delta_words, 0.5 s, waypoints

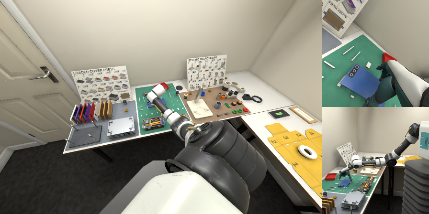R -41 671 661, 3 100 3, -23 -2 97, 71, tips 15 -12 123, 15 104 124, 6 44 79, -10 41 66, -21 39 59. Base. Head -47 49. Camera 1504, 0 76 65, 100 -1 0

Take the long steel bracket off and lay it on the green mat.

R left 2 up 9 near 17 tipnear 1 ccw 6 close 22t500516500i500486500m500499496r500500499l500500500 B500500500
